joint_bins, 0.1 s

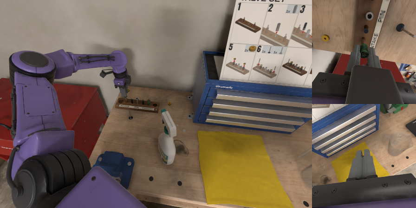R joints 125 77 89 138 -73 -94 -93, 462 -227 1272, 76 7 -64, 9 -100 -1, 4. L joints 129 65 24 78 -45 -78 -42, 502 533 978, 0 0 -100, -89 -46 0, 19. Torso joints 832. Base. Head 35 48. Camera 115 45 1546, 55 38 -74, 57 -82 0

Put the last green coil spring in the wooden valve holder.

128 128 128 128 128 128 128 11 127 128 128 128 128 130 127 41 128 128 128 128 128 128
